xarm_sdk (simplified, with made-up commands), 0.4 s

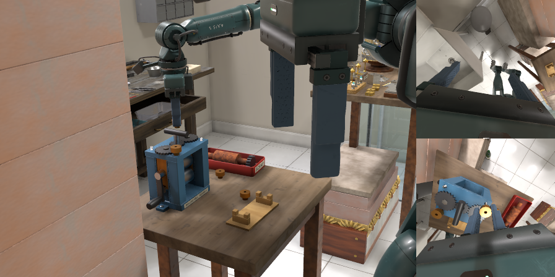R 531 -399 185, 0 0 -100, -3 -100 0, 24. L 455 382 414, 0 0 -100, 0 -100 0, 110. Base. Camera 577 769 561, -10 -93 -35, -99 12 -4
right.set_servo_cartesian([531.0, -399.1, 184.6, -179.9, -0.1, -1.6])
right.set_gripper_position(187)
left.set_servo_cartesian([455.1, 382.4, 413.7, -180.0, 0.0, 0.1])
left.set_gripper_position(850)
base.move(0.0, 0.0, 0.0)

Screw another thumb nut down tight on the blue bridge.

right.set_servo_cartesian([531.0, -399.1, 175.6, -179.9, -0.1, 3.4])
right.set_gripper_position(3)
left.set_servo_cartesian([454.7, 382.0, 414.2, -180.0, 0.0, 0.0])
